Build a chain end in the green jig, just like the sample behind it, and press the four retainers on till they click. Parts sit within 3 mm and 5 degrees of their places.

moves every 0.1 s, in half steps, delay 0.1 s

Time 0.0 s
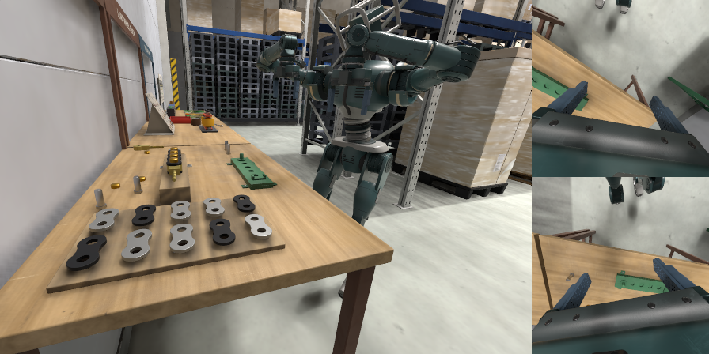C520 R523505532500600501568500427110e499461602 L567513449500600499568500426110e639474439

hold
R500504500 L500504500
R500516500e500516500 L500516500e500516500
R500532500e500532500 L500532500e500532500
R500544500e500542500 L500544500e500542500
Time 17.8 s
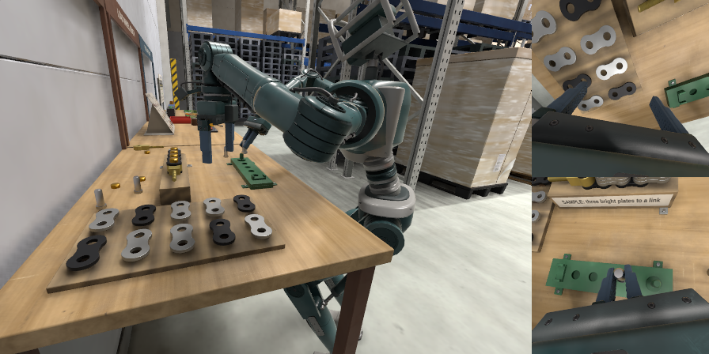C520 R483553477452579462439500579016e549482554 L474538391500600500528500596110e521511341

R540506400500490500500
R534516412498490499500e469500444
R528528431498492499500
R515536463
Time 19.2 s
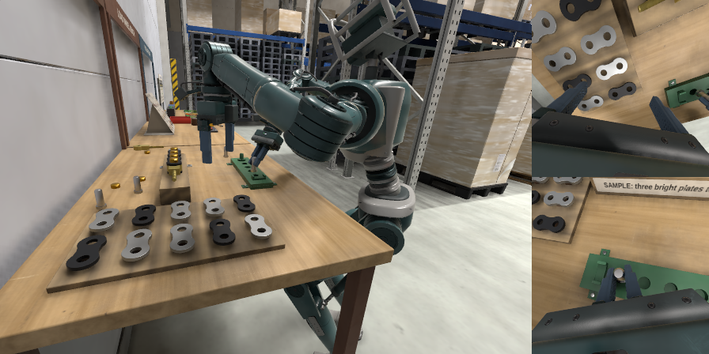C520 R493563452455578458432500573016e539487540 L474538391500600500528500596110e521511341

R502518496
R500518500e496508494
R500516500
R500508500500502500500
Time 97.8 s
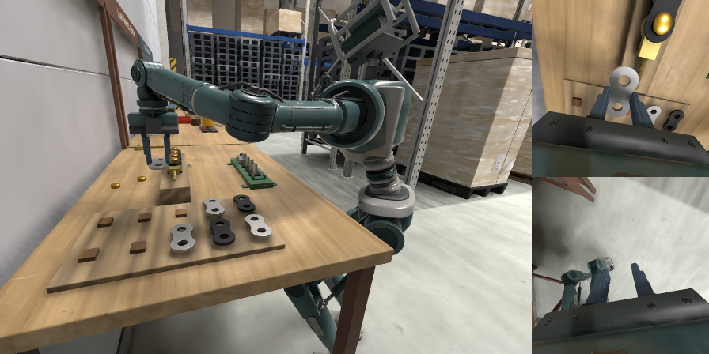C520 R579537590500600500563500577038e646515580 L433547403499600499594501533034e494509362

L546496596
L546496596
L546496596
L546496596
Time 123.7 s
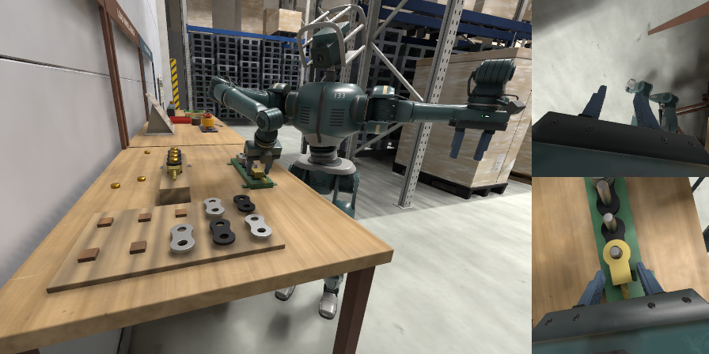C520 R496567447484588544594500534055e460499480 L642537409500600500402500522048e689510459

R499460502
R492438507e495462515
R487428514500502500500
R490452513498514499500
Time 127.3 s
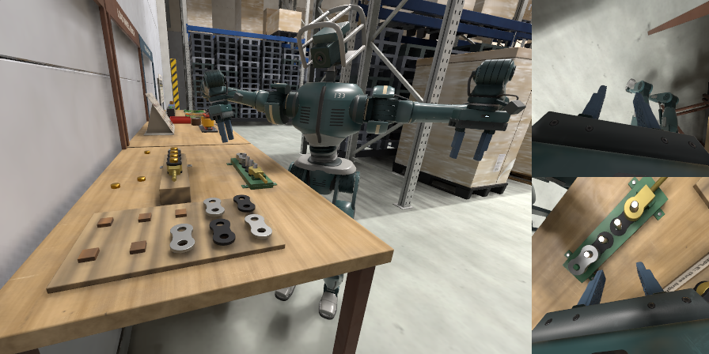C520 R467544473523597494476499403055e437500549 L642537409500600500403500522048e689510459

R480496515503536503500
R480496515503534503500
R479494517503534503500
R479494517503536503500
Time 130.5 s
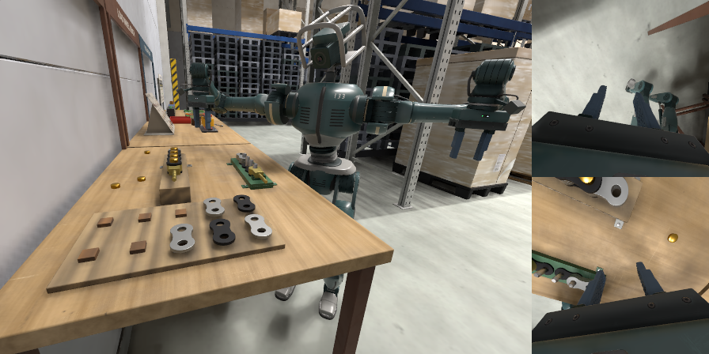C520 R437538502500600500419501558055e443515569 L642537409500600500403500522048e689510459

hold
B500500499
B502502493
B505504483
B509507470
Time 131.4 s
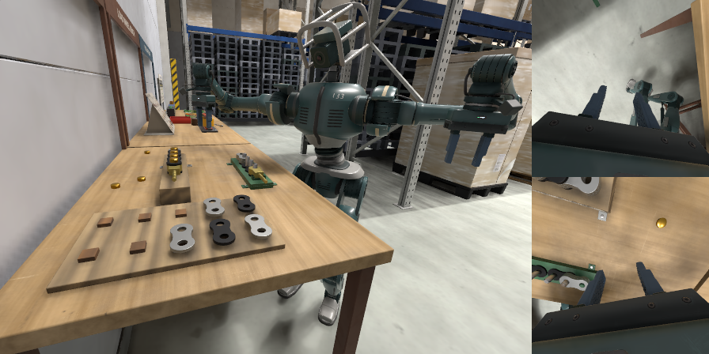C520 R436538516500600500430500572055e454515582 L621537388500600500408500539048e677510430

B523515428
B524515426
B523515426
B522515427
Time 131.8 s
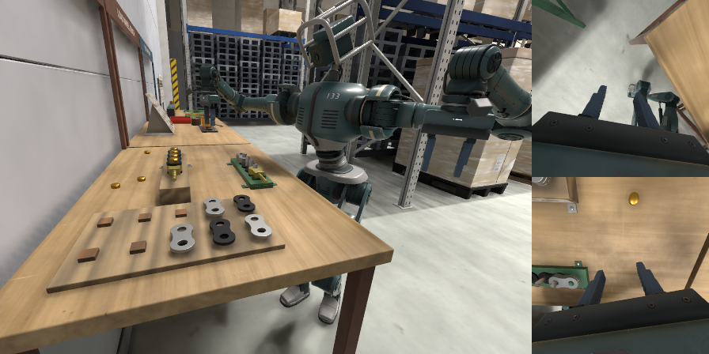C520 R439538534500600500448500586055e472515594 L591537368500600500419500559048e655510396

B521515431
B520513438
B517511446
B513509456
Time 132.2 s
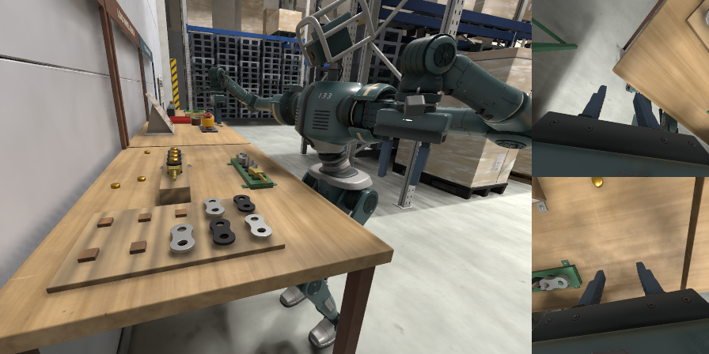C520 R445538547500600500464500593055e485515600 L565537357500600500431500572048e635510376

B510507467
B507505479
B503502491
hold
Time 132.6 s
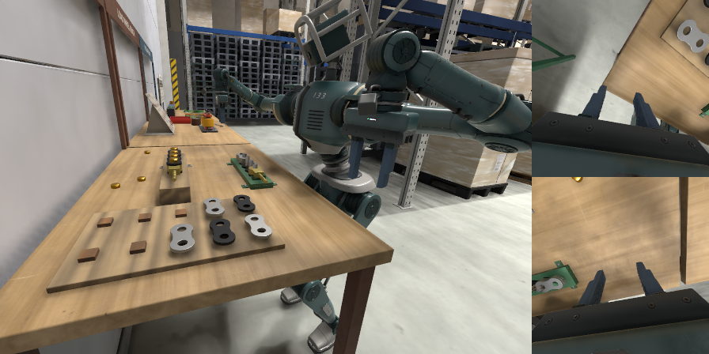C520 R448538554500600500473501596055e495515603 L551537354500600500438500578048e620510364

hold
hold
hold
hold
L491502505500506500500
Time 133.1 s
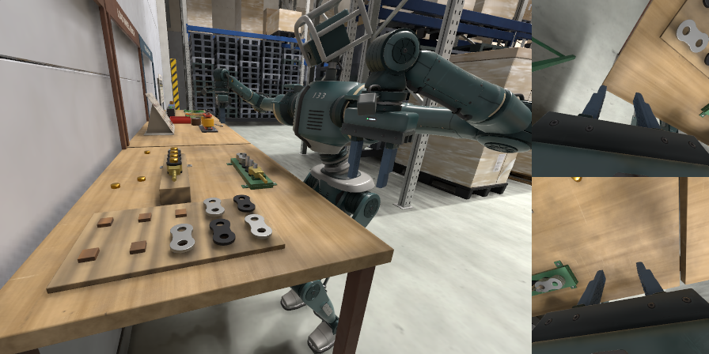C520 R448538554500600500473500596055e495515603 L551537354500600500437500578048e620510364

L479504508500514500500
L465508513500522500500
L457510516500530500500
L452512517500534500500
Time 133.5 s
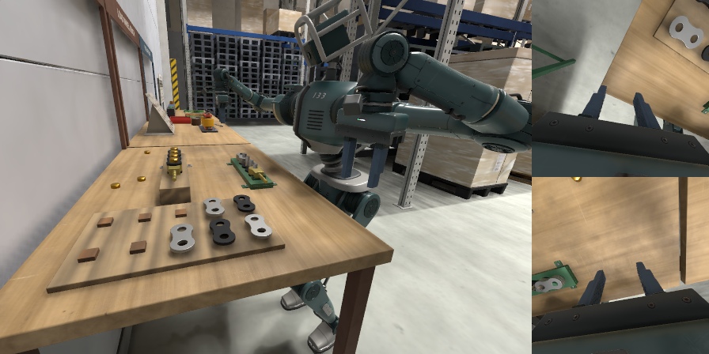C520 R448538554500600500473500596055e495515603 L545538356500600500448500585048e614510361

L450512518500534500500
L447512519500536500500
L447512519499536502500
L447512519499536502500
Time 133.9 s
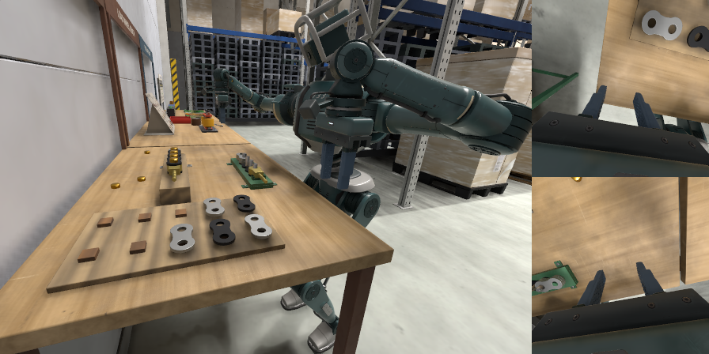C520 R448538554500600500473500596055e495515603 L536541360501600500470500595048e606510358

L449512520500536500500
L449512520500536500500
L447512519500536500500
L447512519500536500500
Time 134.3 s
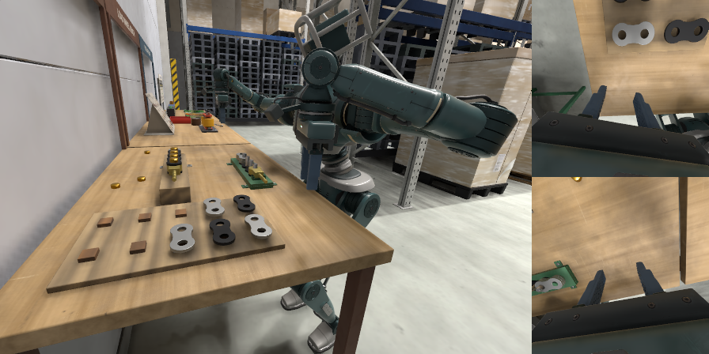C520 R448538554500600500473500596055e495515603 L522544365500600500501500600048e591512355

L447512519499536502500
L447512519499536502500
L449512520500536500500e448500498
L449512520500536500500e449498501
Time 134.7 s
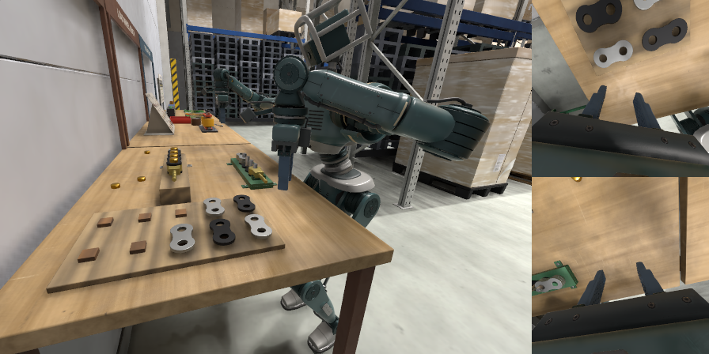C520 R448538554500600500473500596055e495515603 L512546369500600500525500597048e582513354

L447510519501534503500
L447512519502534501500
L447514519500536500500
L447512519499536502500
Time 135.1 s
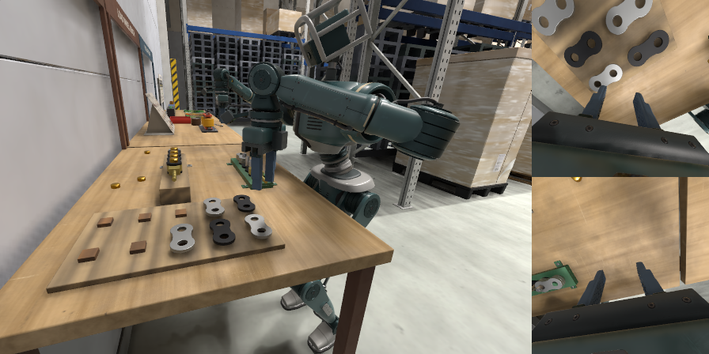C520 R448538554500600500473500596055e495515603 L501549373500600500550500587048e570513355

L449512520499536502500
L449512520500536500500
L447512519500536500500
L447512519499536502500
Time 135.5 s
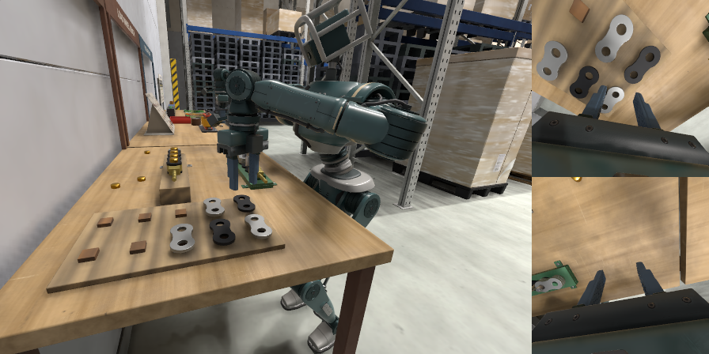C520 R448538554500600500473500596055e495515603 L487552379501600500575499567048e555514358

L450512518499536502500
L455510517500536500500
L460510515500534500500
L465518513499526502500
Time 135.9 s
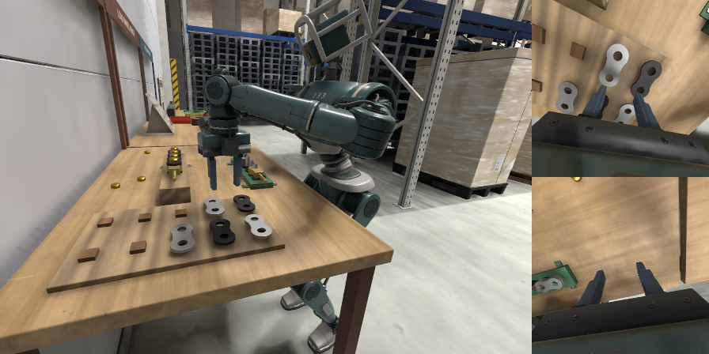C520 R448538554500600500473500596055e495515603 L477555383501600500590499544048e546515363

L471528511499518502500
L479534508
L489532504
L497520501
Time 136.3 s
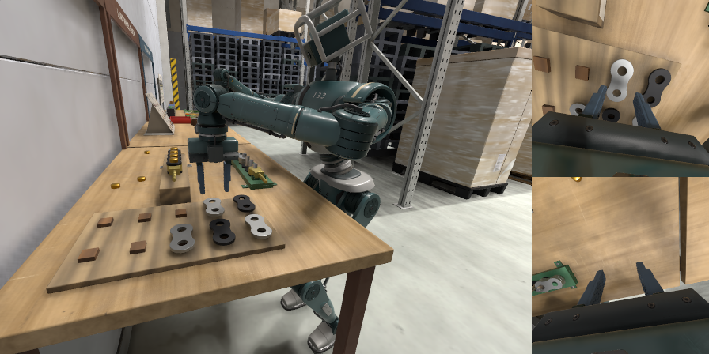C520 R448538554500600500473500596055e495515603 L471561385500600500594500533048e542517365

L500506500
hold
hold
hold
L497516501
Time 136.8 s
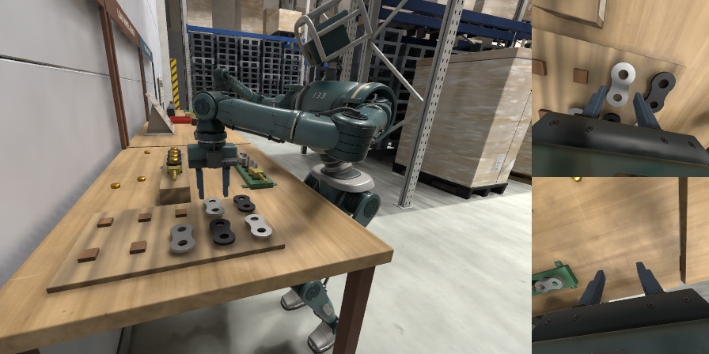C520 R448538554500600500473500596055e495515603 L471562385500600500594500533048e542518365

L497532501503500499500
L499534502
L500528500
L500516500
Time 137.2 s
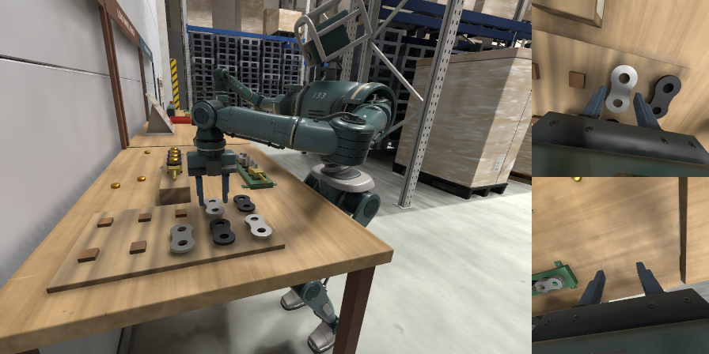C520 R448538554500600500473500596055e495515603 L471567385500600501594499533048e542520365

hold
hold
L500500500499500502460
L500500500499500502460
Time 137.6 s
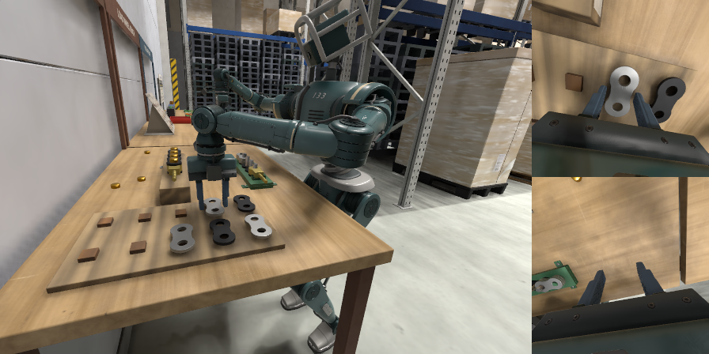C520 R448538554500600500473500596055e495515603 L471570385500600501594500533048e542521365

L500500500500500500460
L500500500500500500463
hold
hold
hold
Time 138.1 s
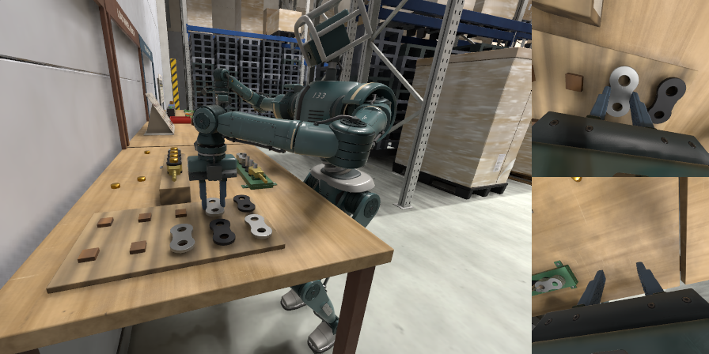C520 R448538554500600500473500596055e495515603 L471570385500600500594500533034e543521365

hold
L499480502
L501460507
L505452536
L512456565
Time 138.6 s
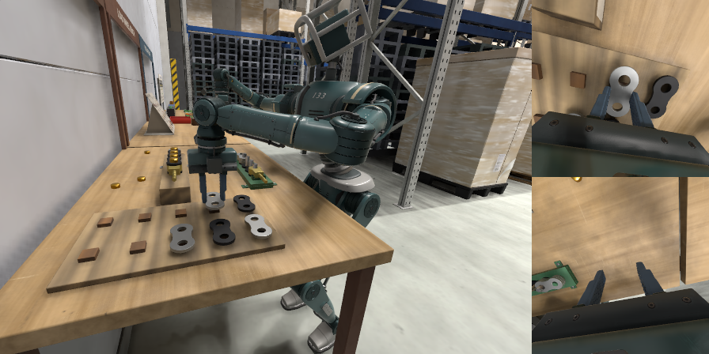C520 R448538554500600500473500596055e495515603 L471564386500600500594500534034e542519365

L514466588501502498500
L518478599
L518484603
L519484606
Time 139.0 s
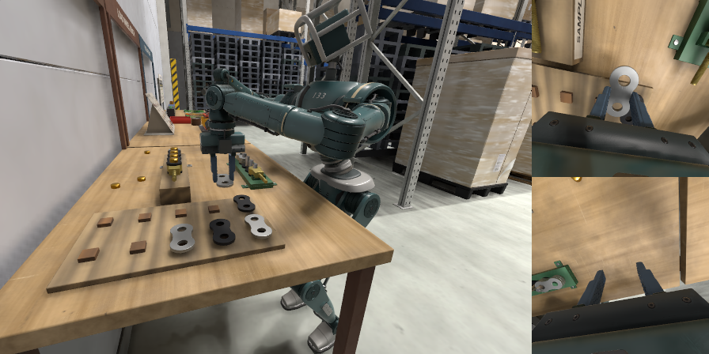C520 R448538554500600500473500596055e495515603 L475558406500600501595500533034e538517367

L519484606e461476528
L517486605e456460533
L518484603500500500500
L520484604
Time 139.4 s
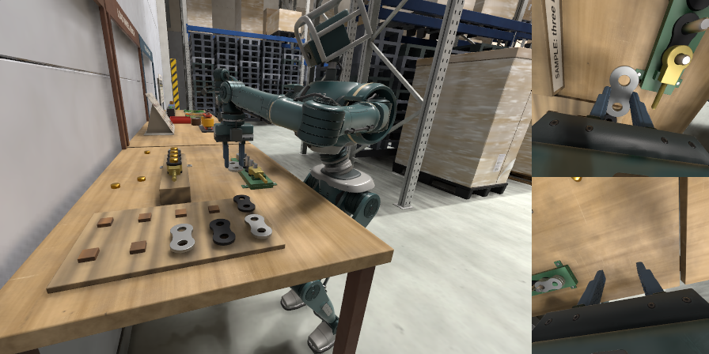C520 R448538554500600500473500596055e495515603 L479554432500600500595500533034e527512376

L520484604
L517484605
L517484605501502498500
L516486602
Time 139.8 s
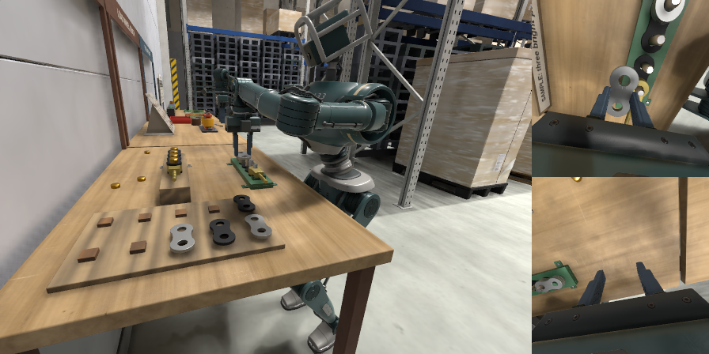C520 R448538554500600500473500596055e495515603 L483551453500600501595500532034e519510385

L516500589500500500500
L513516572
L507528543
L503530517
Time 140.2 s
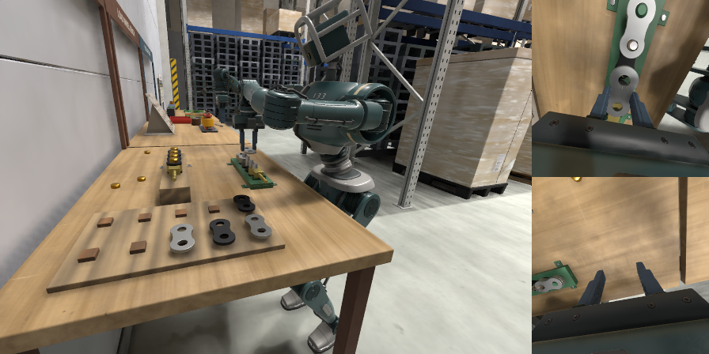C520 R448538554500600500473500596055e495515603 L487553471500600500595499532034e511508400

L501518503
hold
L501500498
hold
hold
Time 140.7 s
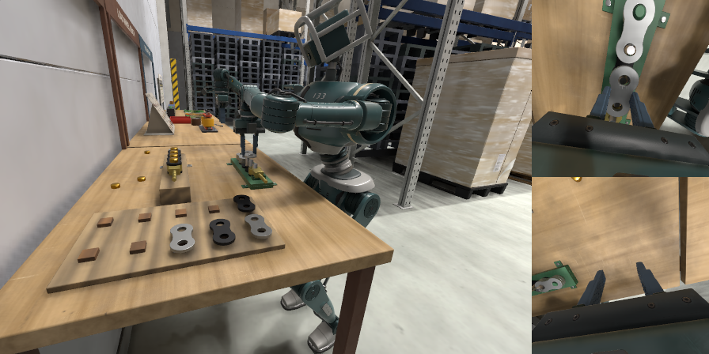C520 R448538554500600500473500596055e495515603 L487556472500600501595499532034e510511401

hold
L501506494
L503514488499500502500
L504516491
L503516497
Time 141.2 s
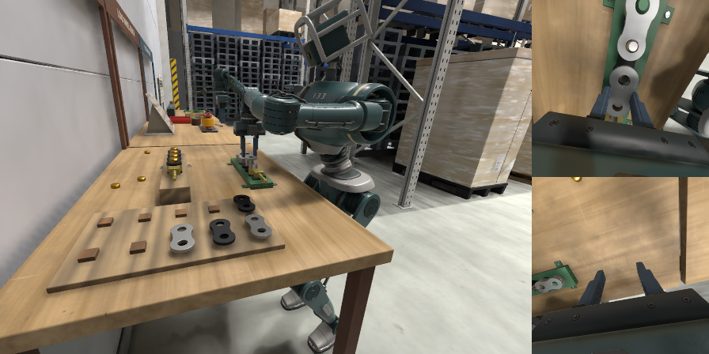C520 R448538554500600500473500596055e495515603 L487559470500600500595500532034e511512399

L500516500
L498520499
L500526500
L501532498
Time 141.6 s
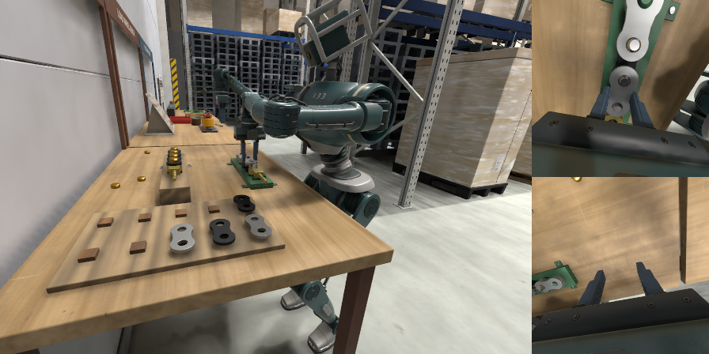C520 R448538554500600500473500596055e495515603 L488563470500600500595500532034e511514399

L500528500
L500522500
hold
hold
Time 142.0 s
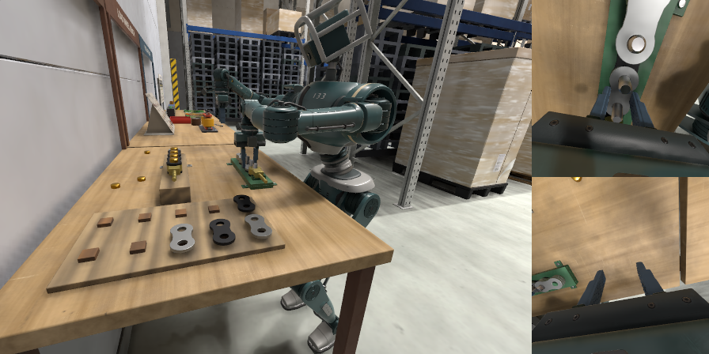C520 R448538554500600500473500596055e495515603 L488568470500600500595500532034e511517399

hold
L500504500500500500514
hold
hold
hold
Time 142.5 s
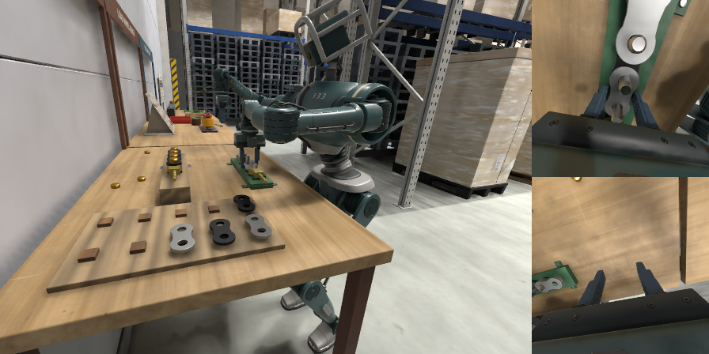C520 R448538554500600500473500596055e495515603 L487568470500600500595500532048e511517399

L500490500
L500472500
L501450498
L502430496
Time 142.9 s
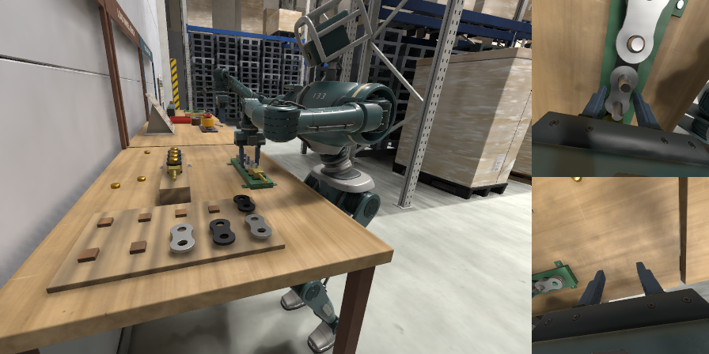C520 R448538554500600500473500596055e495515603 L487564470500600501595500532048e511514399

L502434477
L507456442
L512480413
L512496402
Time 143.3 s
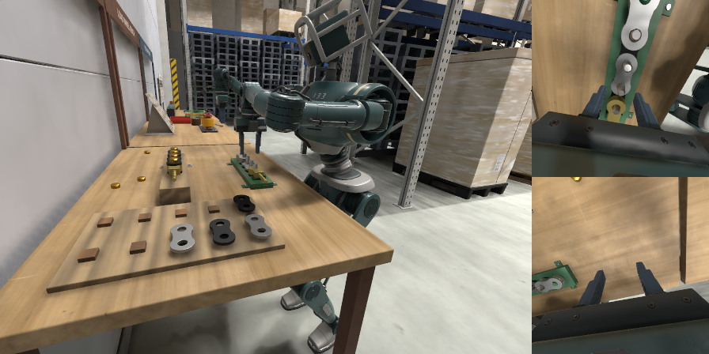C520 R448538554500600500473501596055e495515603 L489552461499600501595500532048e516509389

L513504400
L513504400
L511504399
L511504399
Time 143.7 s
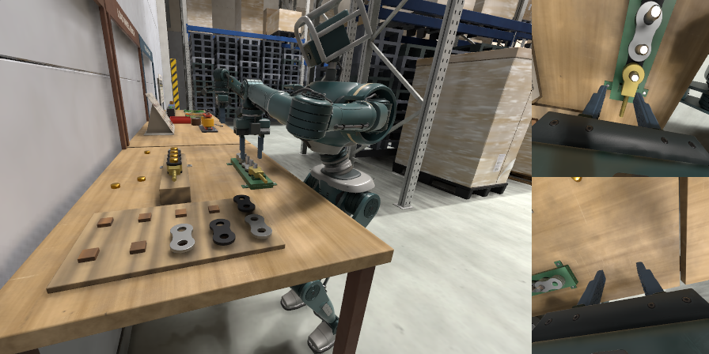C520 R448538554500600500473501596055e495515603 L491553439499600501595500532048e530511373

L512504402500498500500
L512504402
L513504400
L513506400
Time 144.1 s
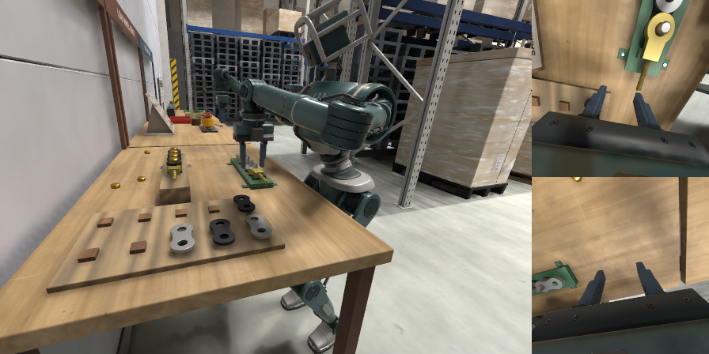C520 R448538554500600500473501596055e495515603 L493554420499600501594500533048e542512364

L511506401
L511504401
L513504400500500500500
L513504400
